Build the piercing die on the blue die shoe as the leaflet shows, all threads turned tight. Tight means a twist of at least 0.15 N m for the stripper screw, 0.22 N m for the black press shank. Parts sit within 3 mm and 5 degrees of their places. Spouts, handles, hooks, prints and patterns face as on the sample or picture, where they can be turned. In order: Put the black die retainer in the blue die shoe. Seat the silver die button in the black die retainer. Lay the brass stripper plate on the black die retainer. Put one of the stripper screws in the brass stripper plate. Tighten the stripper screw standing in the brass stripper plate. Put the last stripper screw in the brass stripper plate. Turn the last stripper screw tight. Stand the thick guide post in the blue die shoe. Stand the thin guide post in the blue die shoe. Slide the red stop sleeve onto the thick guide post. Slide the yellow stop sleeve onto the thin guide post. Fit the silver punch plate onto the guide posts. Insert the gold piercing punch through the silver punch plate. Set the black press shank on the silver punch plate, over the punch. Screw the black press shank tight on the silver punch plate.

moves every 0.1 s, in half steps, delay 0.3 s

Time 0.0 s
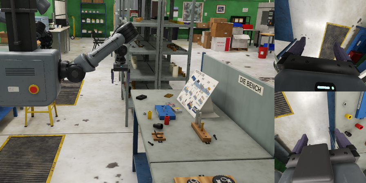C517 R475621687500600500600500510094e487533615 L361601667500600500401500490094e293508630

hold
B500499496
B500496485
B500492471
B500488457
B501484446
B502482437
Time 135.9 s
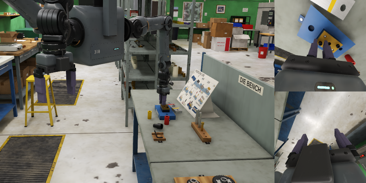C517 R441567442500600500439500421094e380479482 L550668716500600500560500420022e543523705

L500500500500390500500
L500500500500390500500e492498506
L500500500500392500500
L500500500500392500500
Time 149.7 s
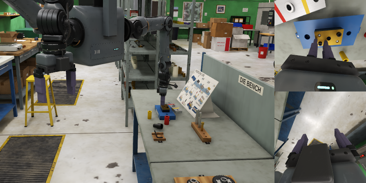C517 R441567442500600500439500421094e380479482 L550668716500600500493500400021e544524705

L500500500500390500500
L500500500500392500500
L500500500500392500500
L500500500500390500500
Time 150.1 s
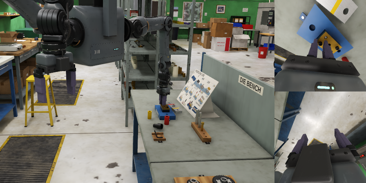C517 R441567442500600500439500421094e380479482 L550668716500600500575500434021e543524705

L500500500500390500500
L500500500500392500500e492498506
L500500500500392500500
L500500500500390500500
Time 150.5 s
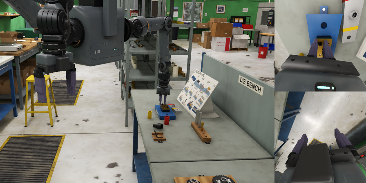C517 R441567442500600500439500421094e380479482 L550668716500600500600500501021e543524706

L497500501499390502500
L500500500500390500500
L500500500502392501500
L500500500500392500500
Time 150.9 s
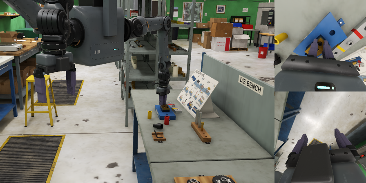C517 R441567442500600500439500421094e380479482 L550668716500600500559500581021e541524707

L500500500500398500500
L500498500500436500500
L500500500500478500500
L499500502
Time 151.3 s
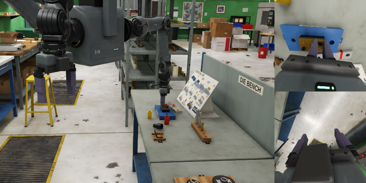C517 R441567442500600500439500421094e380479482 L550668716500600500491500600021e541524707

L500500500500500500479
hold
hold
hold
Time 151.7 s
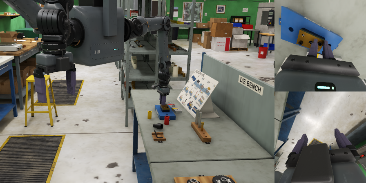C517 R441567442500600500439500421094e380479482 L550668716500600500463500593021e540524707

hold
hold
L499500502500508500500
L499500502500546500500
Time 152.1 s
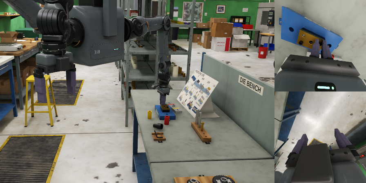C517 R441567442500600500439500421094e380479482 L550668716500600500463500593012e541524707

L499500502500588500500
L499500502500606500500
L499500502500608500500
L499500502500608500500
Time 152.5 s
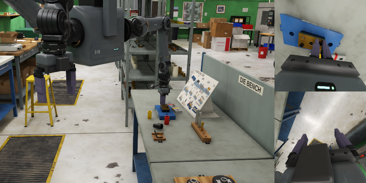C517 R441567442500600500439500421094e380479482 L550668716500600500487500599012e541524707

L499500502500608500500
L499500502500610500500
L499500502500610500500
L499500502500608500500e500500500
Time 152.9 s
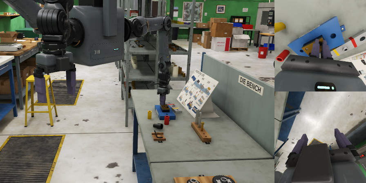C517 R441567442500600500439500421094e380479482 L550668716500600500563500577012e542524706

L499500502500608500500
L499500502500610500500
L499500502500610500500
L499500502500608500500
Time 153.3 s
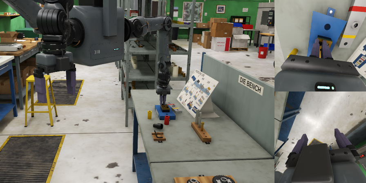C517 R441567442500600500439500421094e380479482 L550668716500600500600500495012e542524706

L499500502500608500500
L499500502500610500500
L499500502500610500500
L499500502500608500500
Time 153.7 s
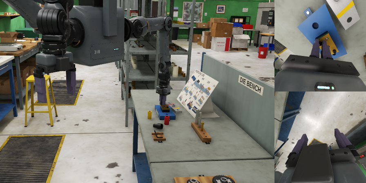C517 R441567442500600500439500421094e380479482 L550668716500600500572500431012e543524705

L499500502500608500500
L499500502500610500500
L499500502500610500500
L499500502500610500500e494500504
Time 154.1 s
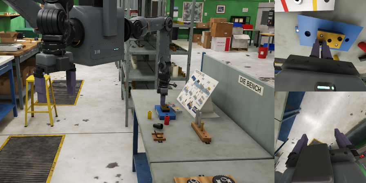C517 R441567442500600500439500421094e380479482 L550669716500600500487500401012e544524705

L499500502500608500500
L499500502500608500500
L499500502500610500500
L499500502500610500500
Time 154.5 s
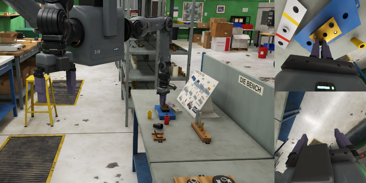C517 R441567442500600500439500421094e380479482 L550669716500600500424500434012e544524705

L499500502500602500510
L499500502500564500509
hold
hold
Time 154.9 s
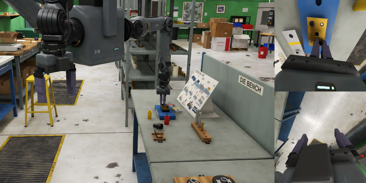C517 R441567442500600500439500421094e380479482 L550669716500600500401500510012e544524704

hold
hold
hold
hold
hold
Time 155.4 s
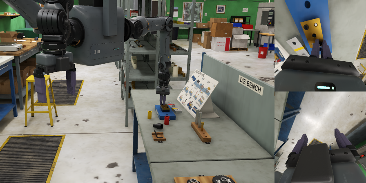C517 R441567442500600500439500421094e380479482 L550669716500600500404500529012e544524704

L501500498500500500500
hold
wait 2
L500500500500454500500
L500500500500408500500
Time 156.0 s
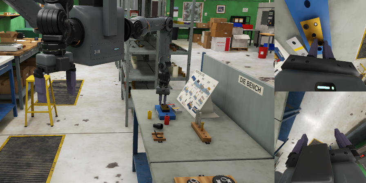C517 R441567442500600500439500421094e380479482 L550669716500600500404500529021e544524704

L500500500500392500500
L500500500500392500500
L500500500500392500500
L500500500500390500500
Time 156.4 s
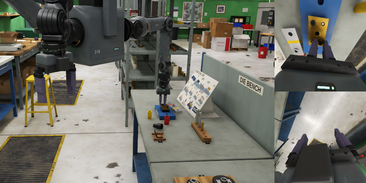C517 R441567442500600500439500421094e380479482 L550669716500600500401500485021e544524704

L500500500500390500500
L500500500500390500500
L500500500500392500500
L500500500500392500500
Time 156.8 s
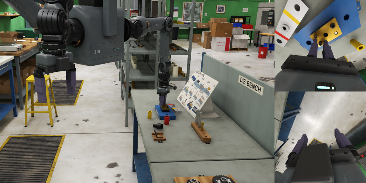C517 R441567442500600500439500421094e380479482 L550669716500600500444500417021e544524705

L500500500502390501500
L500500500502390501500
L501500498500392500500
L500500500500392500500
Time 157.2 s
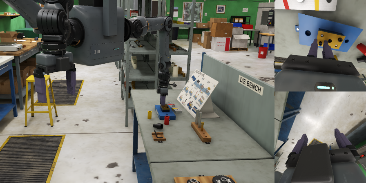C517 R441567442500600500439500421094e380479482 L550669716500600500523500403021e543524705

L500500500500390500500
L500500500500390500500
L500500500500392500500
L500500500500392500500
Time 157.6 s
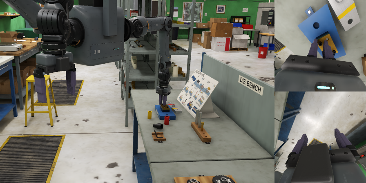C517 R441567442500600500439500421094e380479482 L550669716500600500587500451021e543524705

L500500500500390500500
L500500500500390500500
L500500500502392501500e492498506
L500500500502392501500
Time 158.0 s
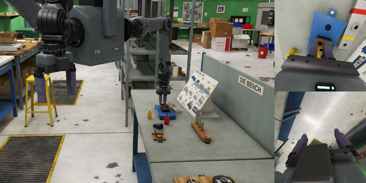C517 R441567442500600500439500421094e380479482 L550669716500600500591500541021e542524706

L501500498500390500500
L500500500500390500500
L500500500500392500500
L500500500500400500500
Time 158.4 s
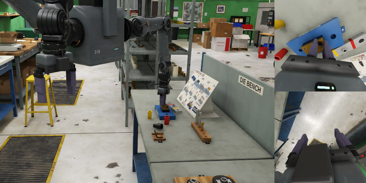C517 R441567442500600500439500421094e380479482 L550669716500600500532500595021e541524707

L500500500500436500500
hold
hold
L500500500500500500479
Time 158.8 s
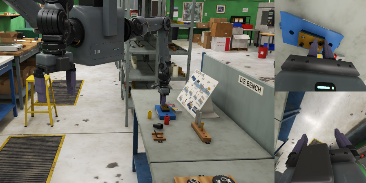C517 R441567442500600500439500421094e380479482 L550669716500600500467500595021e541524707

hold
hold
hold
hold
hold
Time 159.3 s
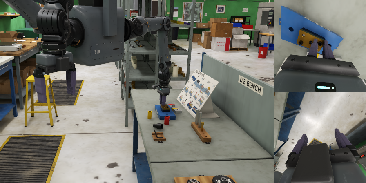C517 R441567442500600500439500421094e380479482 L550669716500600500463500593017e541524707

L500500500500508500500
L500500500500546500500
L500500500500588500500
L500500500500606500500
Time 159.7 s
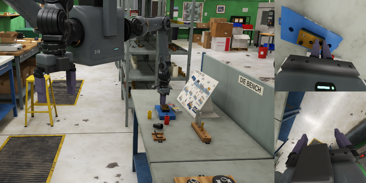C517 R441567442500600500439500421094e380479482 L550669716500600500464500593012e541524707

L500500500500608500500
L500500500500608500500
L500500500500610500500
L500500500500610500500
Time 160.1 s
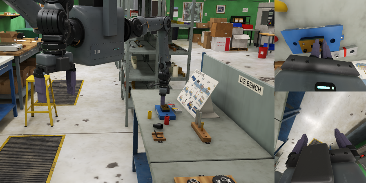C517 R441567442500600500439500421094e380479482 L550669716500600500537500593012e541524706

L500500500500608500500
L500500500499608502500
L500500500499610502500
L500500500500610500500
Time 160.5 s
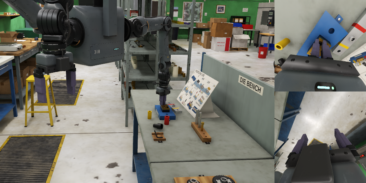C517 R441567442500600500439500421094e380479482 L550669716500600500589500545012e542524706

L500500500500608500500
L500500500500610500500e494500504
L500500500500610500500
L500500500500610500500
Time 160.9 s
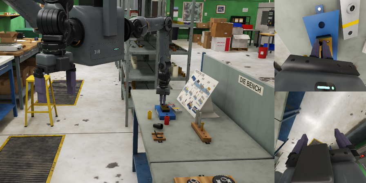C517 R441567442500600500439500421094e380479482 L550669716500600500590500456012e543524705

L500500500500608500500
L500500500500608500500
L500500500500610500500
L500500500500610500500
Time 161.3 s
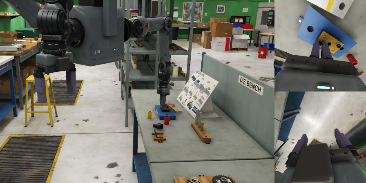C517 R441567442500600500439500421094e380479482 L550669716500600500528500404012e543524705

L500500500500608500500
L500502500500610500500
L500502500499610502500
L500502500499610502500
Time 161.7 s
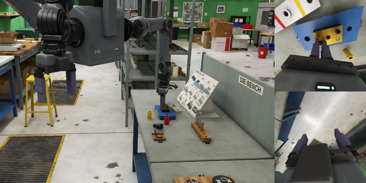C517 R441567442500600500439500421094e380479482 L550669716500600500458500409012e543524705

L500500500500610500500
L500500500500612500500
L500500500500604500500
L500500500500564500500
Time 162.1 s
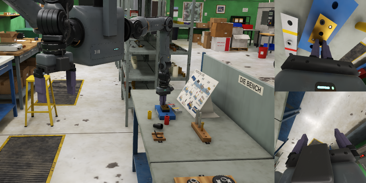C517 R441567442500600500439500421094e380479482 L550669716500600500405500469012e544524704

L500500500500524500500
hold
hold
L500500500500500500516
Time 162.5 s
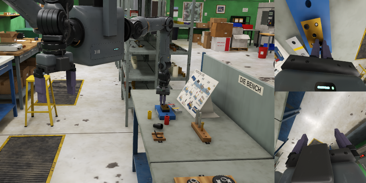C517 R441567442500600500439500421094e380479482 L550669716500600500404500528012e545524704

hold
hold
hold
hold
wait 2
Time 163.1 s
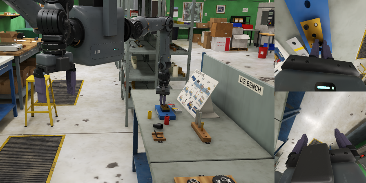C517 R441567442500600500439500421094e380479482 L550669716500600500404500529028e545524704

hold
L500488500500498500500
L503476499500496500509
L510464489500490500500
L521460475500482500500
L536464455500472500500
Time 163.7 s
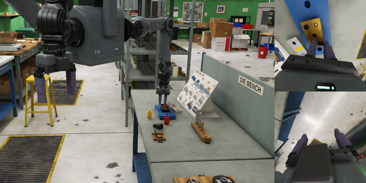C517 R441567442500600500439500421094e380479482 L550668716500600500404500528028e545523704

L548472438500466500500
L554478428500466500500
L555480426500464500500
L557480426500464500500
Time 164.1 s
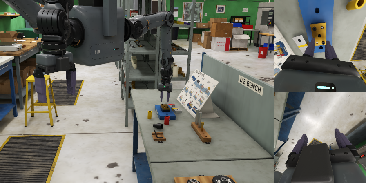C517 R441567442500600500439500421094e380479482 L554660710500600500401500515037e545515703

L557482426498464499500e499512504
L557482426498464499500e498520506
L557480426499464502500
L557480426499464502500
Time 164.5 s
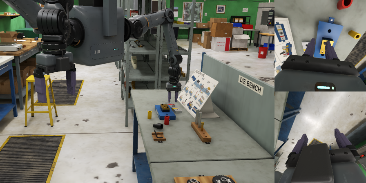C517 R441567442500600500439500421094e380479482 L567655694500600500401500488037e545513702

L557480426500464500500
L557482426500464500500
L557482426500464500500
L556480428500464500500
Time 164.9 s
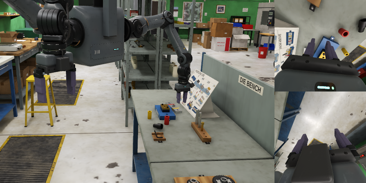C517 R441567442500600500439500421094e380479482 L579651678500600500408499461037e545519703

L553482431500466500500
L545492441502470501500
L534502457502476501500
L520510473500484500500
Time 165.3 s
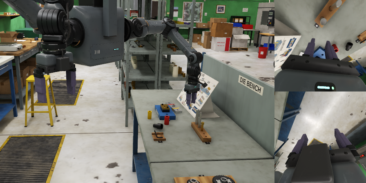C517 R441567442500600500439500421094e380479482 L592647662500600499422499437037e548531701

L510514489501490498500
L504510495
hold
hold
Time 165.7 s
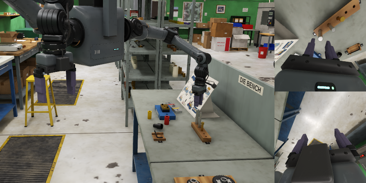C517 R441567442500600500439500421094e380479482 L599646652499600500435499424037e552543696

hold
hold
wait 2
L500512500
L499526502
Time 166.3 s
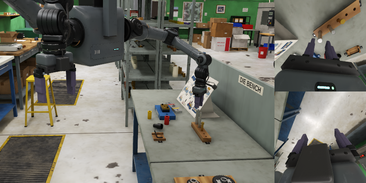C517 R441567442500600500439500421094e380479482 L600647651500600500437500423037e552544696

L498544499
L500558500
L500566500
L499568502499500502500
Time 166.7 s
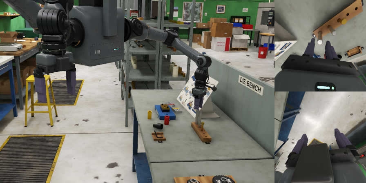C517 R441567442500600500439500421094e380479482 L600651652500600500437500423037e552546695

L499564502
L499554502
L497538501
L500524500
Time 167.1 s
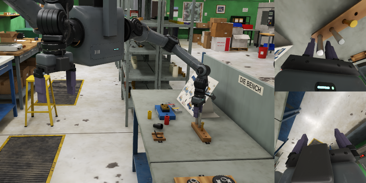C517 R441567442500600500439500421094e380479482 L600666652499600500437499423037e553555692

L502512501
hold
hold
L498502499500500500464
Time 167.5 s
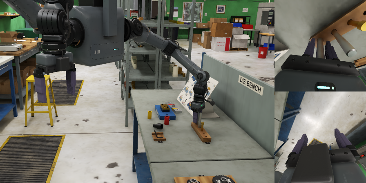C517 R441567442500600500439500421094e380479482 L600673652499600500437499423037e552561689

hold
hold
hold
hold
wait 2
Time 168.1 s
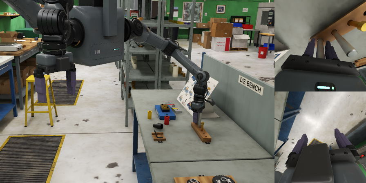C517 R441567442500600500439500421094e380479482 L600673652500600500437499423034e552561689

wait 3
L500490500
L497474501
L494448511500504500500
L487434525500510500500
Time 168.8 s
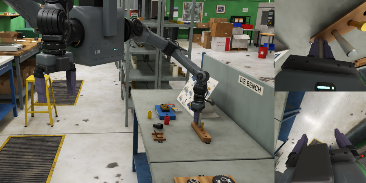C517 R441567442500600500439500421094e380479482 L600673652500600500437499423020e552561689

L466448556500518500500
L452468579499522502500
L444480591499524502500
L444482591500524500500
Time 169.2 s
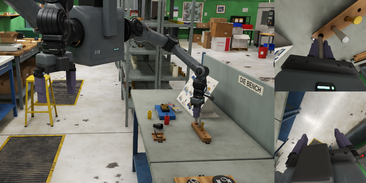C517 R441567442500600500439500421094e380479482 L598664654500600500434500425020e552552694

L443482593500524500500
L443484593500524500500
L443484593500524500500
L443484593500524500500e487440502
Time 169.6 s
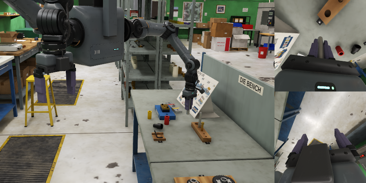C517 R441567442500600500439500421094e380479482 L586659673500600500422500438020e548532702

L443482593500524500500
L444484591500524500500
L443486593500524500500
L443490593500524500500
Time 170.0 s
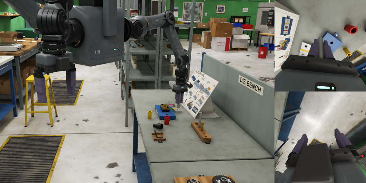C517 R441567442500600500439500421094e380479482 L574656693500600500412500453020e546516702

L445502593500524500500
L448518586500524500500
L459538564500522500500
L474552540502518501500
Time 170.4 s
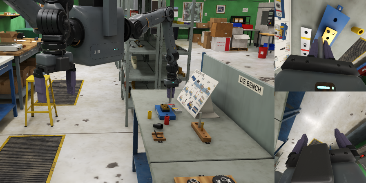C517 R441567442500600500439500421094e380479482 L561653713500600500404500471020e544510702

L490548518502512501500
L496530505500508500500
L502512501
L502502501
